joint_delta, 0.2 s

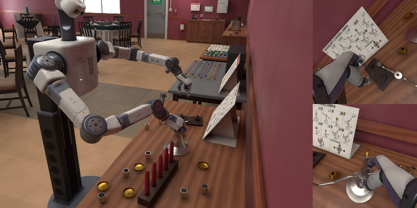R joints 50 12 -68 83 26 -56 78, 599 104 126, -2 48 -88, 100 1 -1, 26, tips 14 26 124, 24 67 126, 7 67 125, -10 42 56, -22 42 51. L joints 33 75 -38 95 73 -50 6, 552 454 196, 0 0 -100, -98 18 0, 22, tips 15 -21 125, 15 -72 125, 7 -44 74, -10 -40 66, -21 -39 60. Torso joints 721. Base. Camera 842 -1004 769, -29 87 -40, 95 32 2

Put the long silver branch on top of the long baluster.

R500502500501502503497485t501522493i498486496m500490496r500500500l500500500 L500500500501499500502500t500501500i500499500m500500500r500500500l500500500 B500500500
